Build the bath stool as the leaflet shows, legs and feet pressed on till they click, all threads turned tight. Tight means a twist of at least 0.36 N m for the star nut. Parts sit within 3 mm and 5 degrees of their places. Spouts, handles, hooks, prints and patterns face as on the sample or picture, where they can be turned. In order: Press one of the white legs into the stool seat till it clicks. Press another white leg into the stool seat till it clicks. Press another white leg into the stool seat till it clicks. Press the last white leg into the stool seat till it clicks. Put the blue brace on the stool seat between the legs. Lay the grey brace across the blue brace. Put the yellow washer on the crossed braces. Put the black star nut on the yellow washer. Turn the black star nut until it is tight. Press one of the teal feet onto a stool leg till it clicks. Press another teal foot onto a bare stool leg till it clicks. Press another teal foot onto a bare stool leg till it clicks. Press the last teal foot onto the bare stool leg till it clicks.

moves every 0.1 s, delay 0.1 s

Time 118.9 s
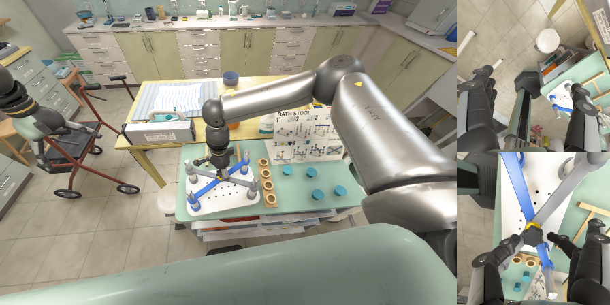C554 R492647334501600501454500589046t500467645i523594636m500531647r477595635e559547332 L377601328500600500564500577126t500576645i523426647m500426647r477426647e368516255

R501499499500465500500r500507495e497490500
R501499499500453500500i500504496
R501499499500446500500e495486499
R501500499500444500500r500501499
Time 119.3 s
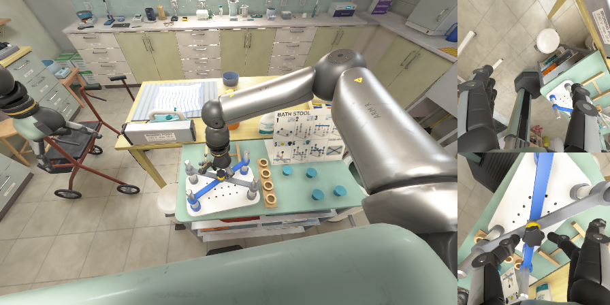C554 R492648334501600501414500551046t500467645i523594636m500531647r477601630e558545332 L377601328500600500564500577126t500576645i523426647m500426647r477426647e368517255

R501499499500445500500i500505496e493485498
R501499499500445501500
R502499499500444501500
R502500499500444500500i500504497e491486497
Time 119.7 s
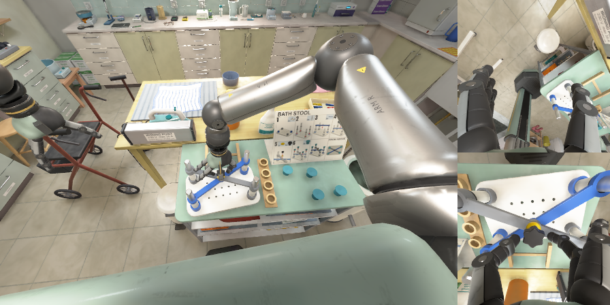C554 R492647334500600501408500461046t500467645i523597634m500531647r477601631e556537331 L377601328500600500564500577126t500576645i523426647m500426647r477426647e369516255

R501499499500444500500i500504497
R501499499500444500500i500504496
R501499499500444500500i500504497
R501499499500444500500i500504496e488484495
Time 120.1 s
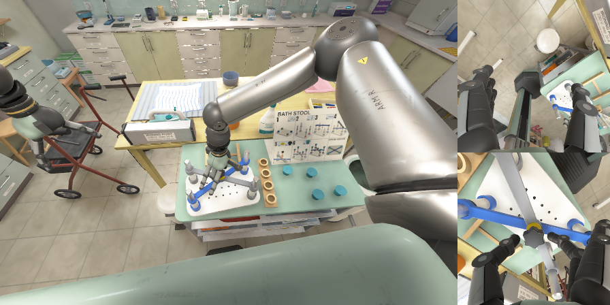C554 R492647334500600501457501410046t500467645i523599632m500531647r477601631e553532330 L377601328500600500564500577126t500576645i523426647m500426647r477426647e369516255

R501500499500443500500i500504496
R501499499500444500500i500502498e492492497
R501499499500444501500e497498499
R502500499500444501500e500501500
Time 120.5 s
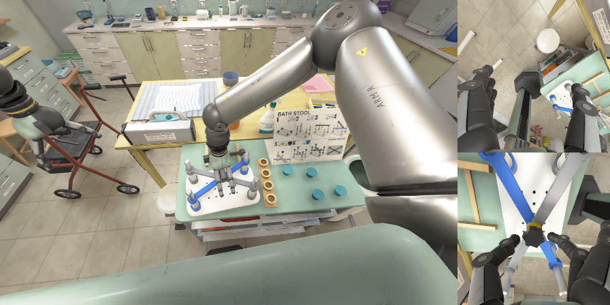C554 R492647334500600501549500413046t500467645i523603629m500531647r477601631e549526328 L377601328500600500564500577126t500576645i523426647m500426647r477426647e369516255

R502500499500445500500e498501500
R501499499501445500500e500503501
R501499499501445500500
R501500499500445500500e499503501
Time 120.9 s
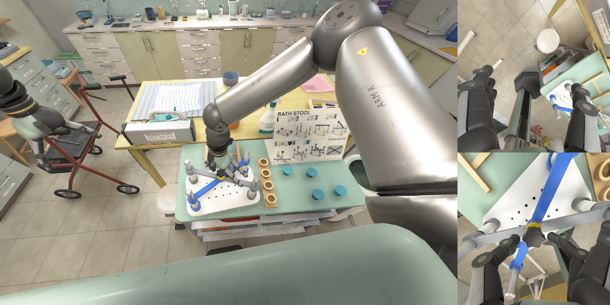C554 R492647334500600501595500468046t500467645i523603629m500531647r477601631e549526328 L377601328500600500564500577126t500576645i523426647m500426647r477426647e368516255

R501499499500445500500t500501501m500498500e500503501
R501499499500445500500t500504501m500495500e500502501
R501499499500444500500m500495500
R501500499500449500500t500505500m500495500e501502501
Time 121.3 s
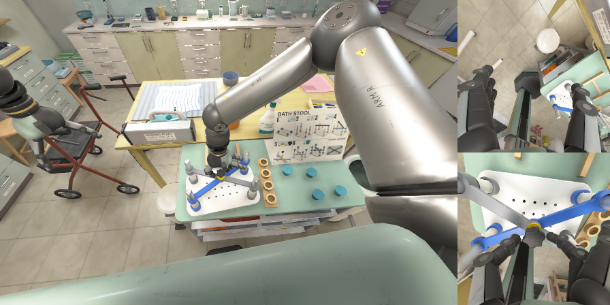C554 R492647334501600501582499557040t500469645i523603629m500528647r477601631e548526328 L377601328500600500564500577126t500576645i523426647m500426647r477426647e368516255

R501500499500457501500t500506500m500495500
R501499499500474501500t500506500m500495500
R502499499500491500500t500506500m500494500
Rt500506498i500499501m500491497r500501499
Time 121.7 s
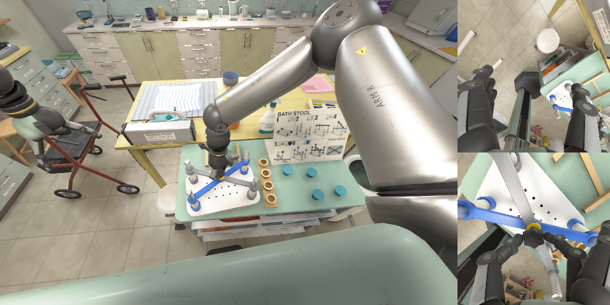C554 R492647334500600501552499585033t500474646i523603629m500524647r477601631e548526328 L377601328500600500564500577126t500576645i523426647m500426647r477426647e368516255

R501499499t500517493i500495504m500473489r500499501
Rt500528487i500494505m500459478r500496503
Rt500531485i500494505m500456474r500493505
R501499499500503500500i500494505m500455474r500493505
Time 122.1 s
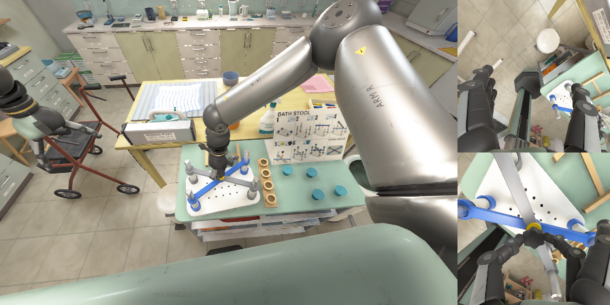C554 R492647334500600501552499585029t500476644i523598633m500523646r477597634e548526328 L377601328500600500564500577126t500576645i523426647m500426647r477426647e369516255

R501499499500518500500t500530486i500494505r500493505
R501499499500536500500i500493505r500493504
R502499499500547500500i500493504r500493504
R502499499500553500500i500493504r500493504
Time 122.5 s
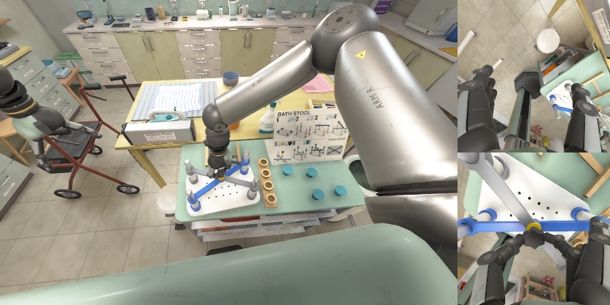C554 R492648334501600501579499561029t500476644i523591638m500523646r477589639e550528329 L377601328500600500564500577126t500576645i523426647m500426647r477426647e369516255

R501499499500555500500i500493504r500493504
R501499499501556500500i500493504r500493504e506512503
R501498499501556500500i500493504r500493503
R501498498500555501500
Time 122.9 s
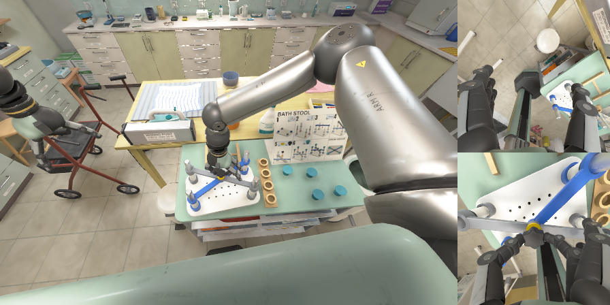C554 R492647333501600501599500483029t500476644i523583643m500523646r477581643e553534330 L377601328500600500564500577126t500576645i523426647m500426647r477426647e368516255

R501499499500556501500
R502500499500555500500
R501499499500556500500
R500498499500556500500e502511501
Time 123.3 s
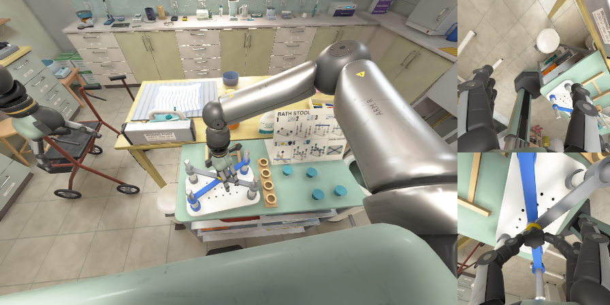C554 R492647333500600501545501410029t500476644i523579645m500523646r477577645e558542332 L377601328500600500564500577126t500576645i523426647m500426647r477426647e368516255

R500499499500557500500
R500499498500556500500
R501499499500556500500e498502500
R501499500500556500500
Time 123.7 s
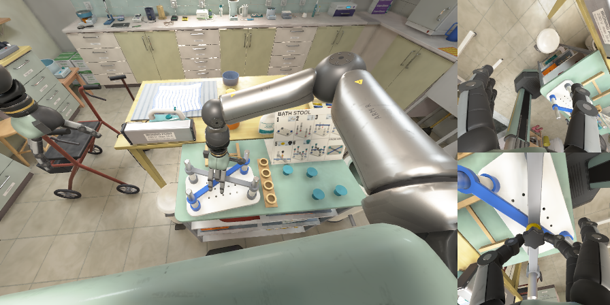C554 R492647333500600501471501404029t500476644i523579645m500523646r477577645e559546332 L377600328500600500564500577126t500576645i523426647m500426647r477426647e369516255

R500498499500555500500e497498500
R501499499500555500500e498498500
R501499499501556500500e499502500
R501499499500557500500e499500500
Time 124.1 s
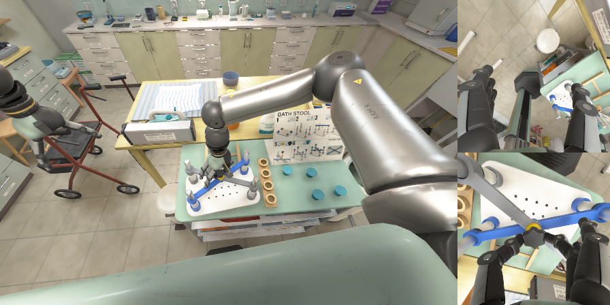C554 R492648334500600501410501456029t500476644i523579645m500523646r477577645e558545332 L377601328500600500564500577126t500576645i523426647m500426647r477426647e368516255

R501498499500557500500
R501499500500556500500e498498500
R501500499500557500500e498499500
R501498500501555500500t500523491m500464483
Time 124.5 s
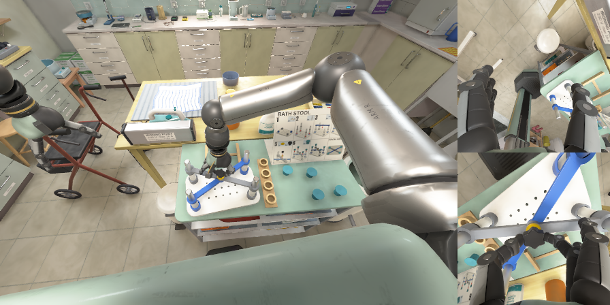C554 R492648334500600501408500539029t500476644i523579645m500523646r477577645e558546332 L377601328500600500564500577126t500576645i523426647m500426647r477426647e368516255

R501499499500550500500t500508498m500487496
R502499500500543501500t500499500m500500501e503509500 Le501500503
R502499499500526501500m500501500
hold
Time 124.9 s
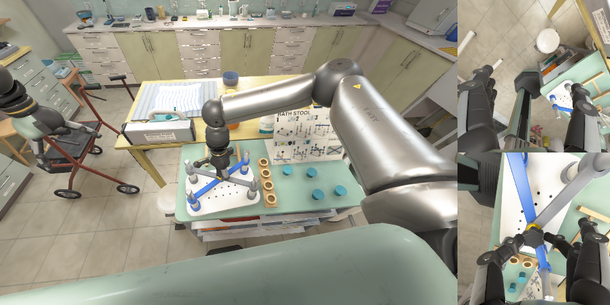C554 R492647334500600501454499589032t500474645i523579645m500524647r477577645e560549332 L377601328500600500564500577126t500576645i523426647m500426647r477426647e368517255

R501499499t500500499m500500499
Rt500498499i500502499m500502499r500502499
Rt500493500i500509495m500507500r500509496
Rt500492500i500514492r500516491
Rt500494500i500514492m500504500
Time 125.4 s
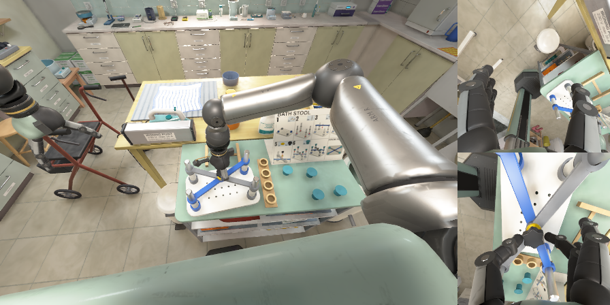C554 R492647334500600501457499590038t500472644i523582644m500527646r477580644e560549332 L377601328500600500564500577126t500576645i523426647m500426647r477426647e368517255

R502499499500497500500t500498501i500512492r500513491
R502499499500482500500i500507494r500509494
R501499499500465500500i500507494r500507495
R501500499500453500500i500507494r500506496e492489499
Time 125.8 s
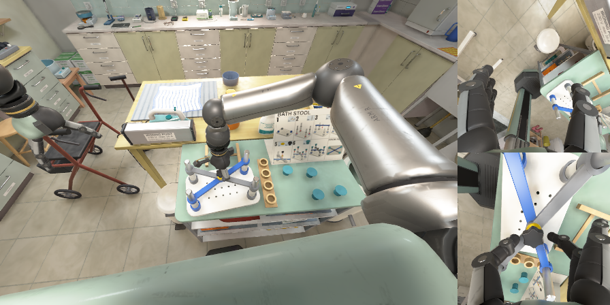C554 R492647334500600501441499581046t500467645i523596635m500531647r477598633e559548332 L377601328500600500564500577126t500576645i523426647m500426647r477426647e368517255

R501500499500447500500i500507494
R501499499500445500500i500504496
R501499499500444500500r500501499e493488499
R501499499500445500500
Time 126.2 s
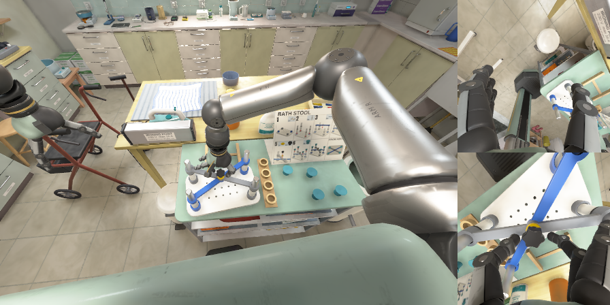C554 R492647334501600500401501514046t500467645i523602630m500531646r477602629e557542332 L377601328500600500564500577126t500576645i523426647m500426647r477426647e368516255

R501499499500444500500e491485498
R501499499500444500500
R501499499500444500500
R502500499500445500500e491486497
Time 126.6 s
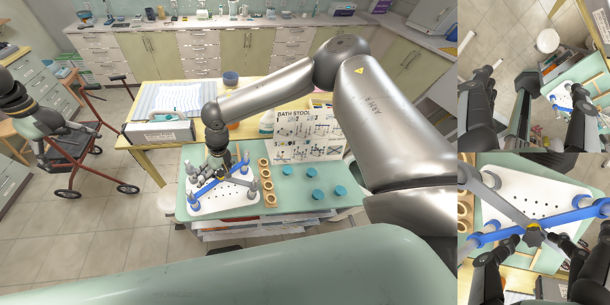C554 R492647334501600501417501444046t500467645i523602629m500531646r477602629e555538331 L377601328500600500564500577126t500576645i523426647m500426647r477426647e368517255

R501499499500445500500
R501499499500445500500
R501499499499444500500e491486496
R501499499500444500500
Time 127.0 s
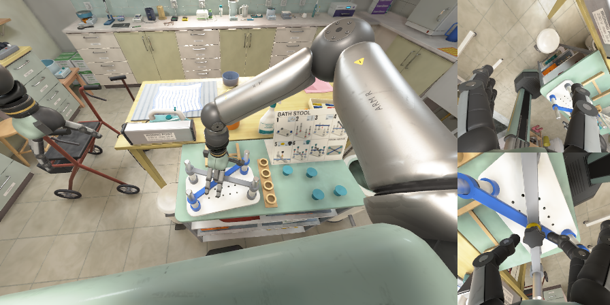C554 R492648334501600501497501400046t500467645i523603629m500531646r477602629e550530329 L377601328500600500564500577126t500576645i523426647m500426647r477426647e368517255

R501499499500445500500
R501499499500445500500e496495498
R501499500500445501500
R502500499499445500500e499500500
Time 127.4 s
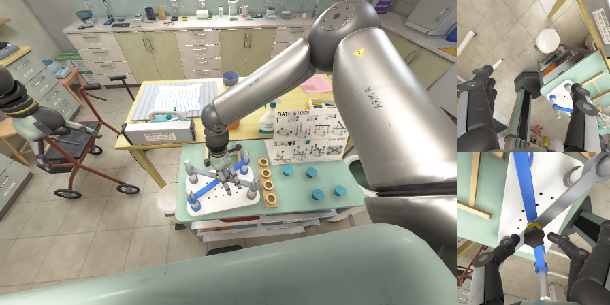C554 R492647334501600501572500431046t500467645i523603629m500531646r477602629e548526328 L377601328500600500564500577126t500576645i523426647m500426647r477426647e369517255

R502499499500444500500e503505502
R501499499500444500500
R502500499500444500500t500503499m500498500e497498499
R501499499500445500500t500506499m500495500e500502501
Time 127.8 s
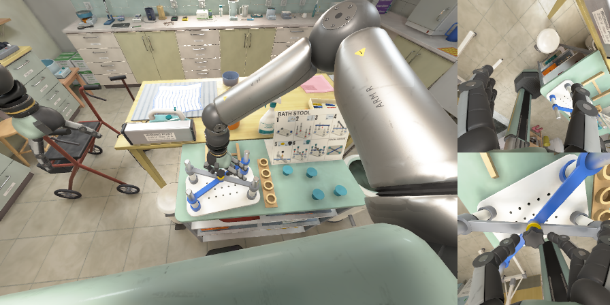C554 R492647334501600501600499507046t500467645i523603629m500531646r477602629e547525327 L377601328500600500564500577126t500576645i523426647m500426647r477426647e368516255

R501499499499445500500t500506500e500502501
R501499499499449500500t500505500m500495500e501504501
R501500499500457500500t500505500m500495500
R502500499500475500500t500505500m500495500e499501500
